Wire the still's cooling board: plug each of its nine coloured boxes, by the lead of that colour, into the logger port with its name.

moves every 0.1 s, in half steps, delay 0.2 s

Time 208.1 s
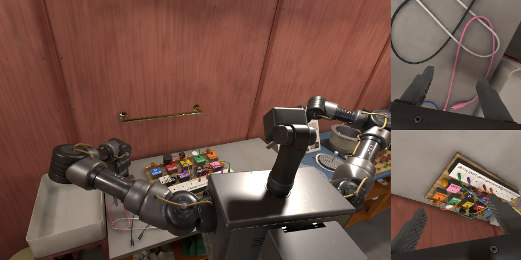C531 R608661490450585514473500404090e692600441 L433719430502600495414499450056e413621383

L498562503505500503500e497550501
L501542503
L502522501
L500508500
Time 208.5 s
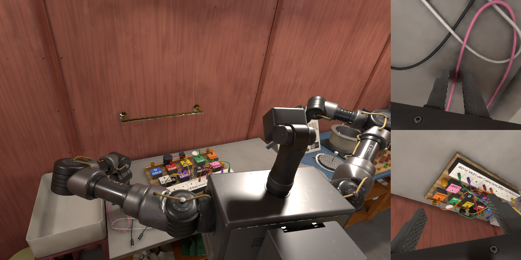C531 R607661490450585514473500404090e692600441 L432734431499600501414500449018e412634382

hold
hold
hold
L500500500500500500482
hold
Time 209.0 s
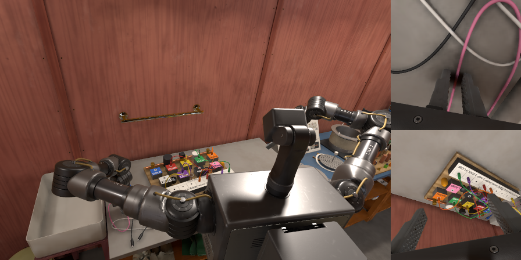C531 R607661490450585514473500404090e692601440 L433736431499600501414500449018e412636382

hold
hold
hold
hold
hold
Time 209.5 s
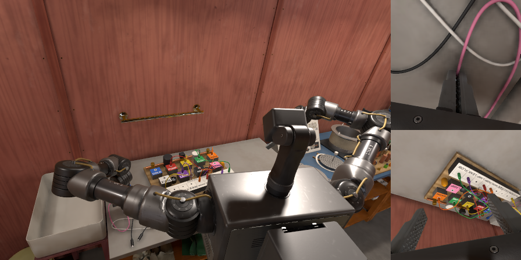C531 R607661490450585514473500404090e692601440 L432736431499600501414500449003e412636382

hold
L504482505502502501500
L506464509503504502500
L510448514505508503500
L514446516505510503500
L516442520506512502500
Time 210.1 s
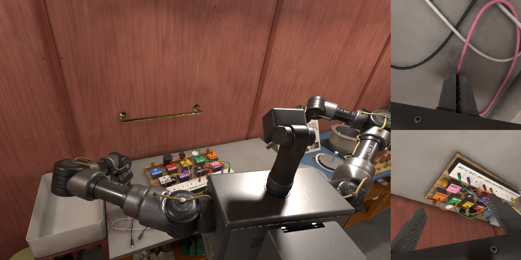C531 R607661490450585514473500404090e692601440 L433732432498600503413500450003e412635382

L519438526506512502500
L523426531509516501500
L529412537512520503500e508456510
L533400542514522504500e508450510
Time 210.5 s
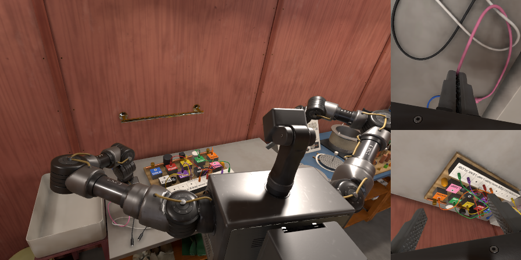C531 R607661490450585514473500404090e692601440 L436720437497600507410501457003e412630381

L536394544514522504500e515436517
L538394548514524504500e516434515
L539394551514526504500e521426516
L541394552517528503500e521430511
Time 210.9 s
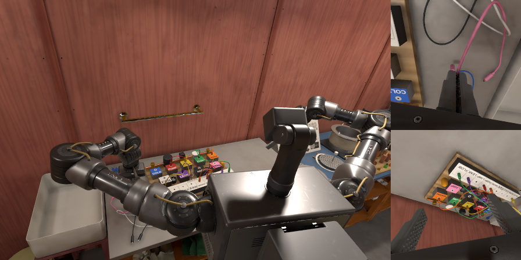C531 R607661490450585514473500404090e692600441 L443701445496598517404502471003e413621383

L539394551517528503500e521438508
L534394543516526501500e520440498
L530392538516526501500e520440491
L526400533516524501500e517446487
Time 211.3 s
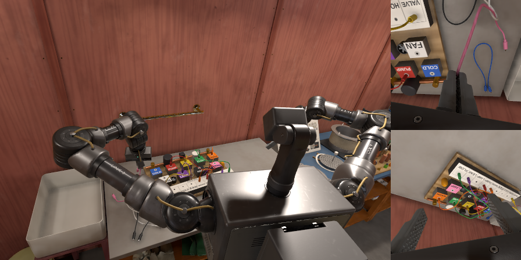C531 R608661490450585514473500404090e692600441 L451678455499596529400501492003e418605386

L524412529513522501500
L519426526511518502500
L517436522509514501500
L512446515509512501500
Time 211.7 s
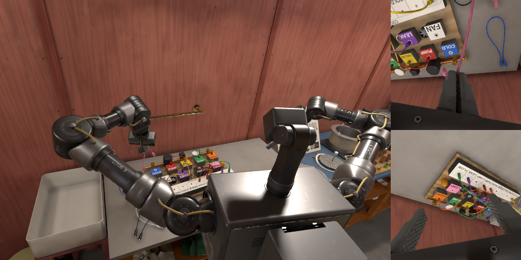C531 R608661490450585514473500404090e692600441 L456660461503593538400500507003e421596384

L508446510507512500500
L504456505506510499500
L502466501506508499500
L500484500
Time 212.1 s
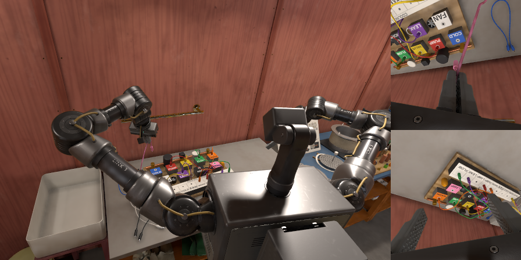C531 R607661490450585514473500404090e692600441 L458651463506591541401500514003e422593383

L500494500
hold
hold
hold
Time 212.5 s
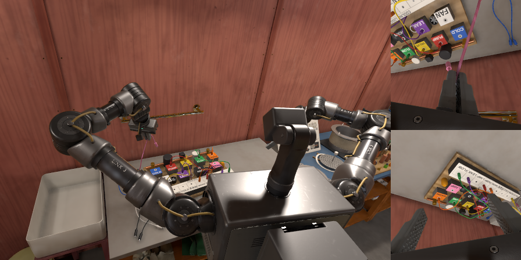C531 R607661490450585514473500404090e692600441 L458647464507590543401500516003e422593382

hold
L504482500503504499500
L510464504503508499500e508480491
L514448504506510499500e513468487
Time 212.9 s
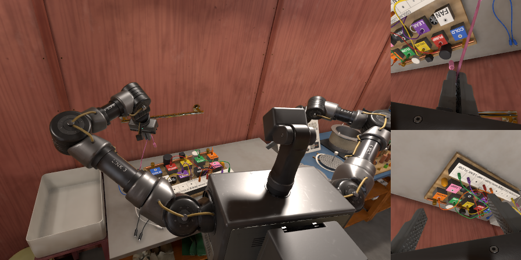C531 R607661490450585514473500404090e692600441 L458647464507590543401500516003e422593382

L516442505507512497500e515464484
L516438505507512497500e512470484
L516432505508514495500e513472487
L519418507509518496500
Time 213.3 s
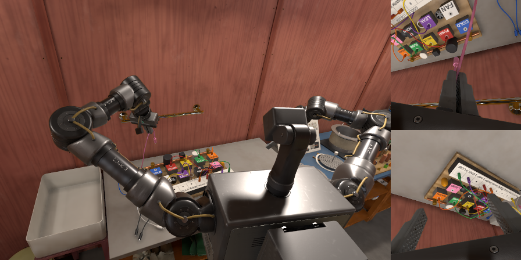C531 R608661490450585514473500404090e692600441 L461637464511588546403500523003e424588380

L525402509512522496500
L530388509512524496500
L531386508512524496500
L528394508512522496500e533458497
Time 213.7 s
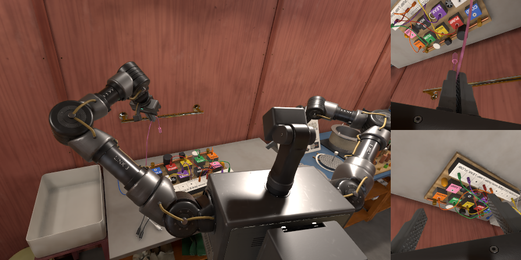C531 R607661490450585514473500404090e692600441 L464621466520585549406501535003e427582377

L524406508510520495500e533462497
L520420506509516496500e532466499
L516434505508514495500e527474503
L514442504507512497500
